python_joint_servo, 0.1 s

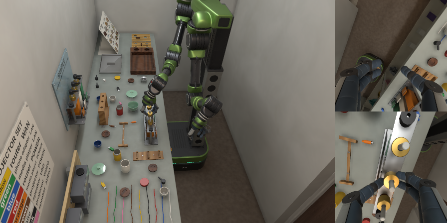R joints -68 46 55 -27 -76 -131, 369 397 163, -6 -2 -100, -94 -34 6, 24, tips 0 -22 144, 12 19 145, -12 19 146. L joints 94 14 118 40 -110 132, 118 658 217, 0 0 -100, 91 42 0, 42, tips 0 30 146, 12 -29 146, -12 -29 147. Torso joints 705. Base. Camera 455 1545 1288, -13 -71 -69, -99 11 7
right.servo_j([-1.195, 0.804, 0.957, -0.476, -1.333, -2.279])
right.gripper.move(0.024)
right.move_thumb(0.000, -0.022, 0.144)
right.move_index(0.012, 0.019, 0.145)
right.move_middle(-0.012, 0.019, 0.146)
left.servo_j([1.642, 0.239, 2.064, 0.697, -1.917, 2.312])
left.gripper.move(0.042)
left.move_thumb(0.000, 0.030, 0.146)
left.move_index(0.012, -0.029, 0.146)
left.move_middle(-0.012, -0.029, 0.147)
torso.move(0.705)
base.move(0.000, 0.000, 0.000)

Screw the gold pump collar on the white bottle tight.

right.servo_j([-1.222, 0.973, 0.634, -0.653, -1.574, -1.624])
right.gripper.move(0.009)
right.move_thumb(0.000, -0.005, 0.137)
right.move_index(0.012, 0.006, 0.140)
right.move_middle(-0.012, 0.005, 0.141)
